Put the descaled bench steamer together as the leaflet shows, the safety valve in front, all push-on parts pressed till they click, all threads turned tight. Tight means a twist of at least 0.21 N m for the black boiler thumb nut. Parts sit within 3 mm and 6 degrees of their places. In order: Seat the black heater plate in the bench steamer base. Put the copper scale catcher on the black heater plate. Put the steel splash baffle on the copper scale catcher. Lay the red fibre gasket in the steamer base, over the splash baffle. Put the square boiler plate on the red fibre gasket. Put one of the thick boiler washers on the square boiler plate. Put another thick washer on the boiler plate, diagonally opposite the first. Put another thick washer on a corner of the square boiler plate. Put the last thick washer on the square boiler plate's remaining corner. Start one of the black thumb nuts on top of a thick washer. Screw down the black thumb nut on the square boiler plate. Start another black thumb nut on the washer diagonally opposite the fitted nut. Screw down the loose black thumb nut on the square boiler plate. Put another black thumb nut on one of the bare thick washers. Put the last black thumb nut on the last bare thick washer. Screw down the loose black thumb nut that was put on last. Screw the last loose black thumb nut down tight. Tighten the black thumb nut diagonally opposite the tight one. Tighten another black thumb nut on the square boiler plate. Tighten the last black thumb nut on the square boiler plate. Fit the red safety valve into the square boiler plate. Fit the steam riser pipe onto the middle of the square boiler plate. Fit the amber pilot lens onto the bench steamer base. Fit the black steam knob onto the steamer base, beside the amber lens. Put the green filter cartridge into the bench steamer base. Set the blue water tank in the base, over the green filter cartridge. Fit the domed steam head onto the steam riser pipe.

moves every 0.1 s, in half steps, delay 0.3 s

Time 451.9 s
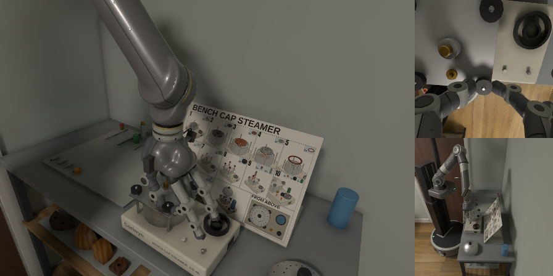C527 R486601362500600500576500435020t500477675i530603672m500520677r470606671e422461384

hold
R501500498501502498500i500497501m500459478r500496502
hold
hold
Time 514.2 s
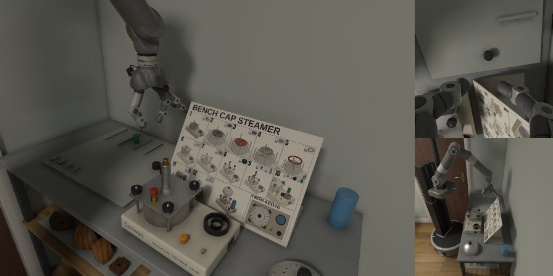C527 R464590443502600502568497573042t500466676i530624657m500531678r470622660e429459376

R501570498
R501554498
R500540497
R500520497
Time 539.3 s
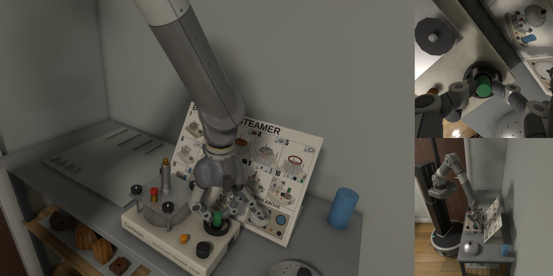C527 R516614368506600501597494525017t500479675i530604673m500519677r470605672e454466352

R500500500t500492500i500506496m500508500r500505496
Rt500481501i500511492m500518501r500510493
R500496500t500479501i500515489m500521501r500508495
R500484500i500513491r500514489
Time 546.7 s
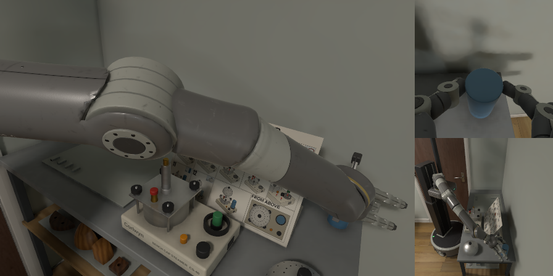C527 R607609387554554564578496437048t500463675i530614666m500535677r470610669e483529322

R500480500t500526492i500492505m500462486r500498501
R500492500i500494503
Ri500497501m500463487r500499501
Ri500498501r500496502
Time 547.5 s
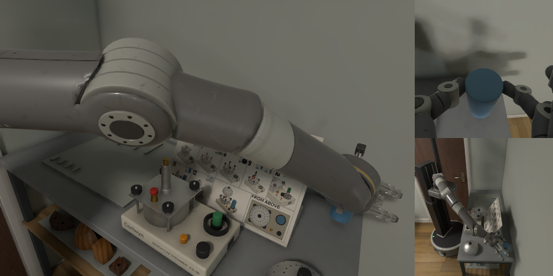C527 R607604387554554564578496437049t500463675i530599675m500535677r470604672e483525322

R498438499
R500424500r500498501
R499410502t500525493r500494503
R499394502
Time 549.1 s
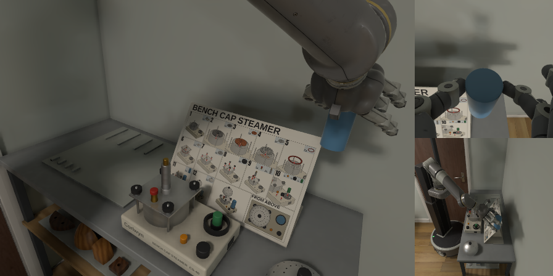C527 R574541379549553569583495444049t500463675i530594677m500535677r470595676e451463304

R382516474502486501500
R388530474502486501500
R392546475502488501500
R399562479502488501500
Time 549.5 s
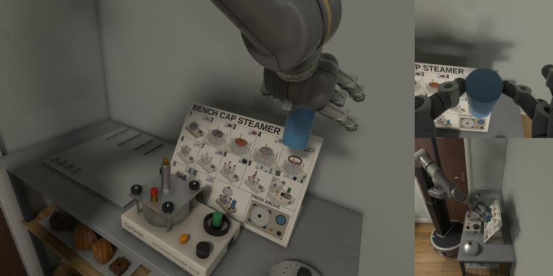C527 R548540373543554572587496451049t500463675i530594677m500535677r470595676e435453297

R412578482500490503500
R431592485500492503500
R450604488500494500500
R467606492500496500500
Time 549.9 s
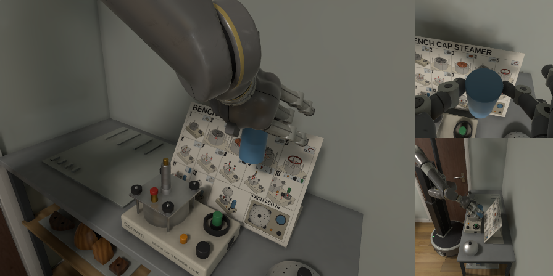C527 R525552368538554575590496457049t500463675i530594677m500535677r470595676e427453288

R481602497
R493590499499498502500e543584444
R497574500e532576457
R498558499e523560470
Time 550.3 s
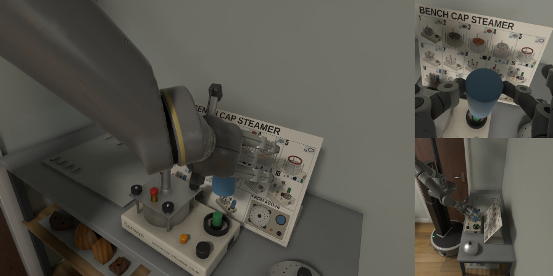C527 R516574366535553577592496460049t500463675i530594677m500535677r470595676e435469272

R498544499e519544482
R500528500e512528486
R500512500e505514494
R500502500e500502500
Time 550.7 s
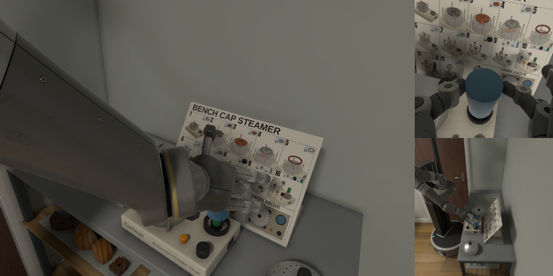C527 R515588366535554577592496461049t500463675i530594677m500535677r470595676e440481265

Re500498503
hold
hold
R500502503
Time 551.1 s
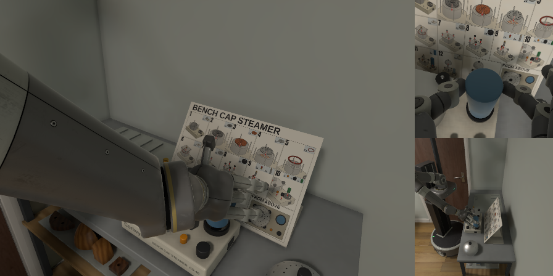C527 R515592366535554577592496461049t500463675i530594677m500535677r470595676e442485263

R500502503
R500502500
R500504500
R500506500
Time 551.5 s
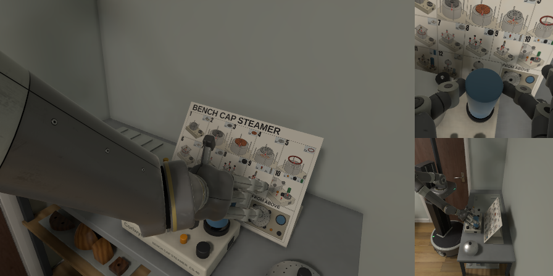C527 R515593367535554577592496461049t500463675i530594677m500535677r470595676e442486263

R500506500
R500506500
R500508500
R500508500
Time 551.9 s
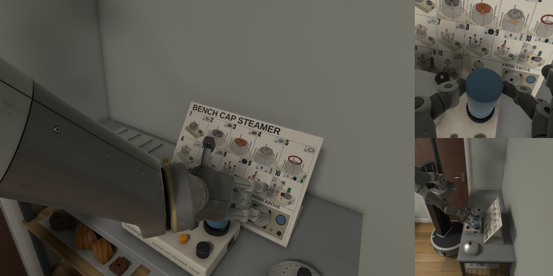C527 R515594366535554577592496461049t500463675i530594677m500535677r470595676e442487263

R500506500
hold
hold
R500504503
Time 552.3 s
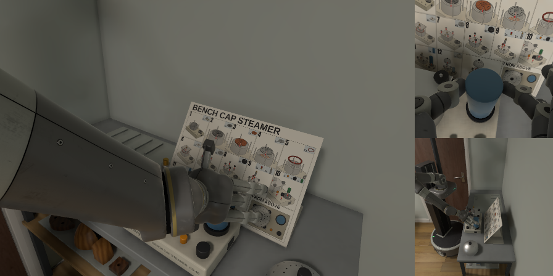C527 R515595366535554577592496461049t500463675i530594677m500535677r470595676e443488262

R502500504
hold
R499502504
R496502502
R497502500
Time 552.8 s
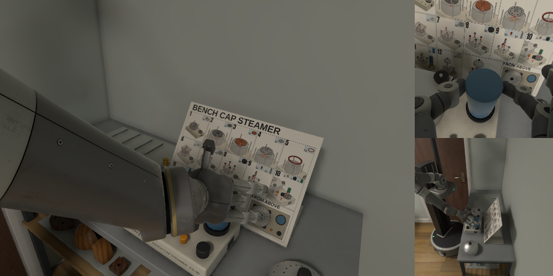C527 R515595367535554577592496461049t500463675i530594677m500535677r470595676e443488262

R497502500
R497502497
hold
R500502497
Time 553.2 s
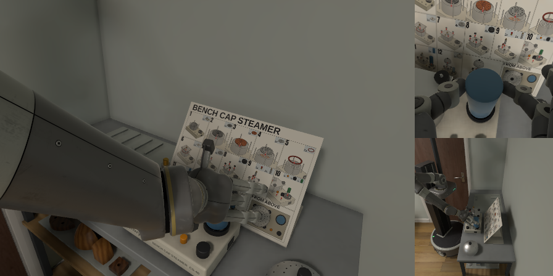C527 R515595367535554577592496461049t500463675i530594677m500535677r470595676e443489262

R501500498
R503500500
hold
R503500503m500464488r500499500
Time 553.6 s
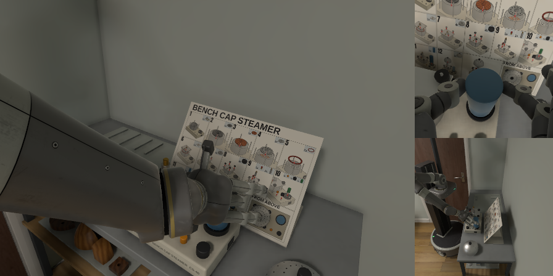C527 R515595366535554577592496461049t500463675i530594677m500535677r470595676e442488262

R503500503
hold
R500500503
R497500503
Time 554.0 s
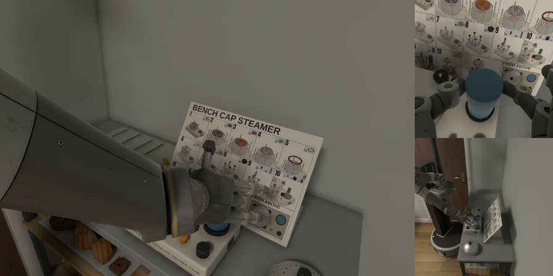C527 R516595366535554577592496461049t500463675i530594677m500535677r470594676e443488262

hold
R498500499
R498502499
R498504499
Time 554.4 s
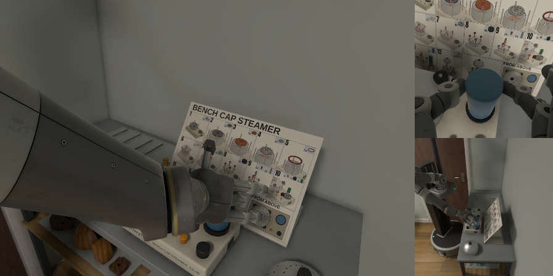C527 R515595367535554577592496461049t500463675i530594677m500535677r470594676e443489262

hold
hold
Rt500524493m500465488
hold
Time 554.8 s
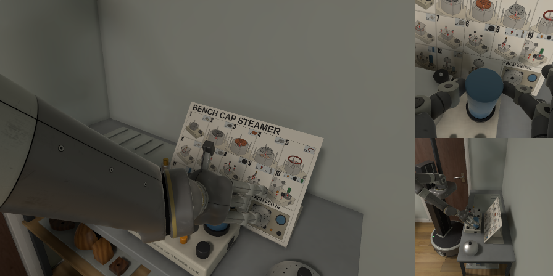C527 R515596366535554577592496461049t500463675i530594677m500535677r470594676e443489262

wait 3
R500504500
R500508500
R500510500
R500510500
R500508500
R500506500
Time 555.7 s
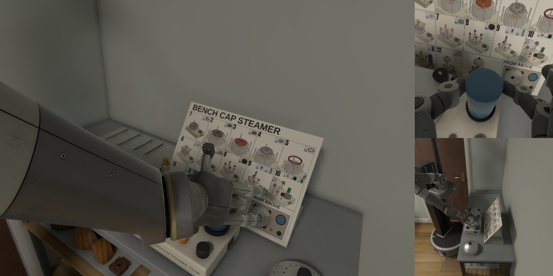C527 R515597366535554577592496461049t500463675i530594677m500535677r470594676e443491261

hold
hold
R499500502t500513497m500481496
R499498502t500499500m500499500
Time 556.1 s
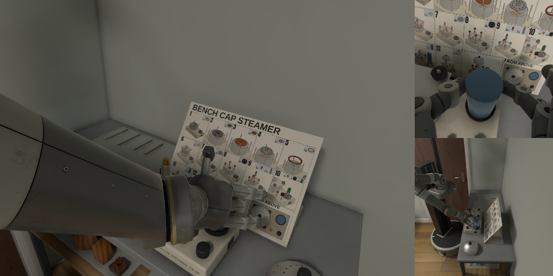C527 R515598366535554577592496461049t500463675i530594677m500535677r470594676e444492261

Rt500498500m500501500
Rt500497500m500502500
Rt500497500m500503500
R500498500t500492500i500509496m500507500r500509496
Ri500517491m500507500r500516492
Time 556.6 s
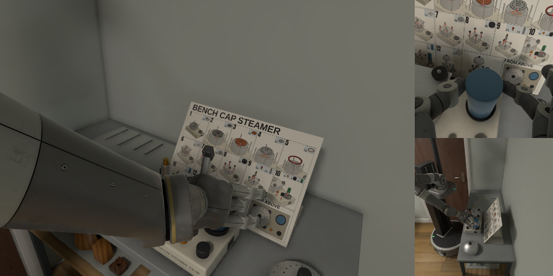C527 R515598367535554577592496461053t500461676i530594677m500537678r470594676e444492261

Ri500522486r500517491
Ri500518487r500516489
R500496500i500513490r500514489
R500482500i500508494r500511491
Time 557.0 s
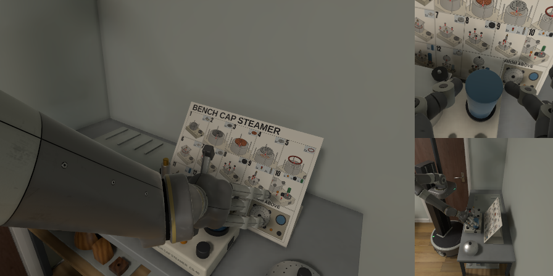C527 R515598367535554577592496461067t500454676i530610668m500544678r470609669e444492261

R500468500
R500468500
R499478502i500500499
R500488500r500501499
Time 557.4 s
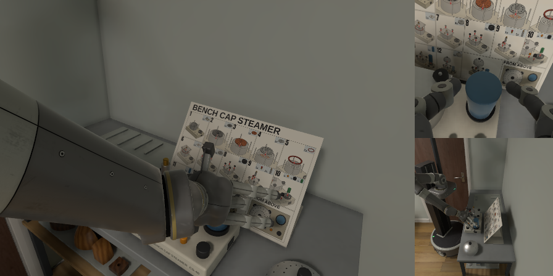C527 R515594366535554577592496461069t500453676i530624658m500545678r470623658e442488262

R500496500i500503497
Ri500503497
Ri500503497
R501498498t500504500i500504496m500496500
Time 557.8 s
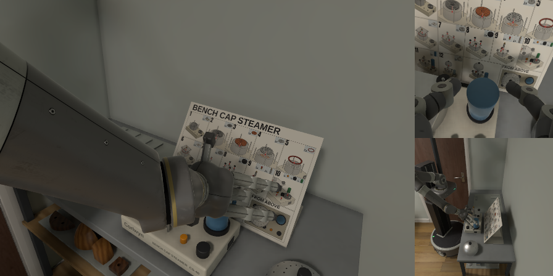C527 R515591366535554576592496461069t500453676i530620661m500545678r470624657e441484264

R507486495497500500500t500512500m500488500
R514474491493500502500m500488500
R525474480483500507500t500512500m500488500
R539480467475502510500t500503500m500495499r500500501
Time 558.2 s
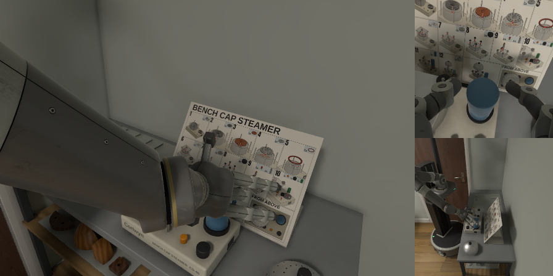C527 R516590366535555576592496461061t500456676i530619662m500541678r470624657e441482265

R554484459467502514500t500513497i500502498m500481495r500496504e509418627
R564492450460500516500t500505500i500505495m500497500r500500501e516442622
R568500445457500516500t500501500m500500501e525466612
R570506444456502515500t500510497i500503497m500487496r500499501e532488597
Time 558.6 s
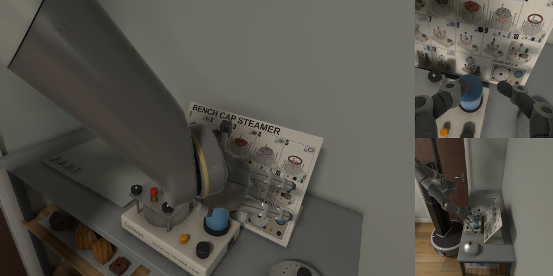C527 R524586359531569566592496461036t500467675i530619662m500527676r470624658e442464287

R573512444453502515500t500500501i500508493m500503501r500501499e542508586
R574520442452502516500e552526577
R574528442452504516500i500505496e559540578
R568534445454504516500i500501499
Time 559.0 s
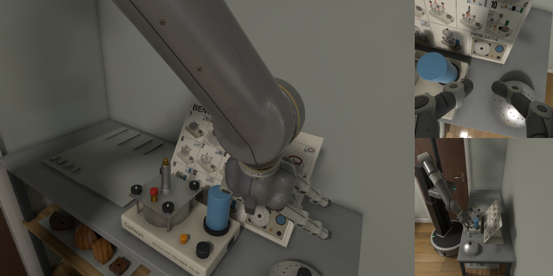C527 R538587346521589540592495462020t500475674i530619662m500518675r470623659e450461307

R558538455460502513500
R547540464467502508500
R535542472475502507500
R520538483483500504500
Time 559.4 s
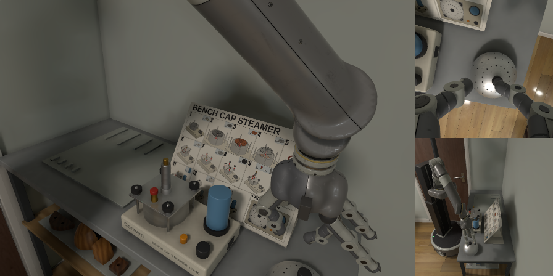C527 R553594334510599511592495462033t500471676i530624658m500527678r470623658e462472322

R509530492
R501514496496500499500
R498506499
hold
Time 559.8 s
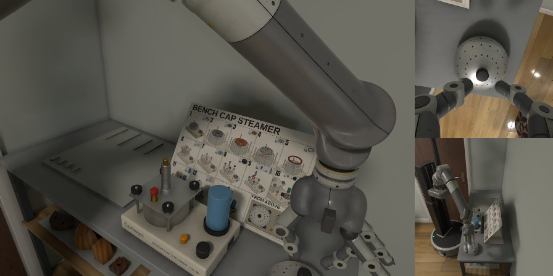C527 R558601330506600498592493462033t500471676i530624657m500527678r470623658e469481328

hold
R499510502
R499518502
R499524502
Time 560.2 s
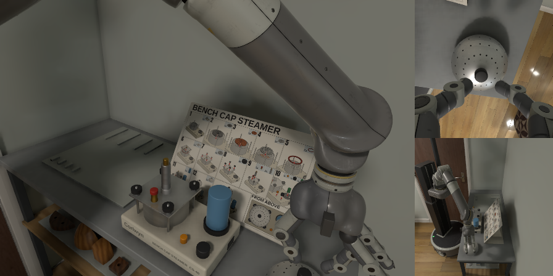C527 R558602329507600497592493462033t500471676i530624657m500527678r470623658e469481328

R500522500
R500520500
R499520502
R499518502
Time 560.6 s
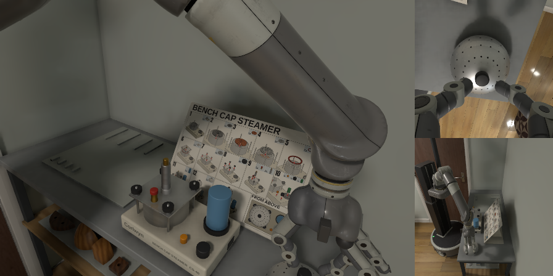C527 R558607330506600497592493462033t500471676i530624657m500527678r470623658e470484328

R500516500
R501512498
R498510499
R498506499
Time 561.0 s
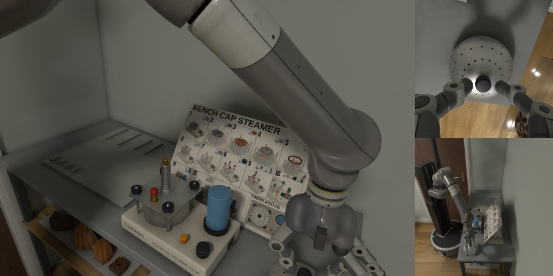C527 R558611330507600497592493462033t500471676i530624657m500527678r470623658e472486329

hold
hold
Rt500504500m500496500
Rt500510500m500489500
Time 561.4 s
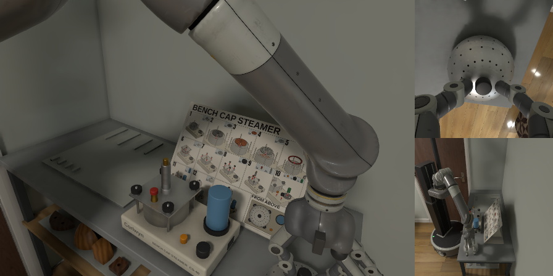C527 R558612330507600497592493462033t500471676i530624657m500527678r470623658e472487328

Rt500508498i500498501m500489497r500500499
Rt500501500i500500499m500498500r500501499
Rt500508497i500499501m500488496r500501499
Rt500520492i500496503m500471487r500499500
Rt500531486i500493506m500457476r500495504
